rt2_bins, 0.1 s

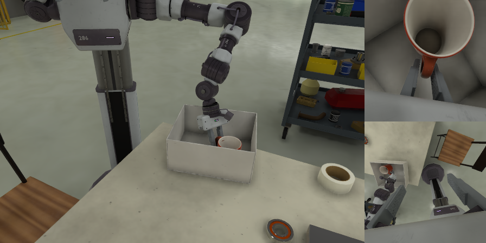R 489 69 576, 0 0 -100, 0 -100 0, 104. L 443 460 40, 37 18 -91, 43 -90 0, 25. Camera 1223 267 666, -84 6 -54, 7 100 0

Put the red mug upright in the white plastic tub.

0 128 128 128 128 128 128 0 128 128 130 128 128 128 148
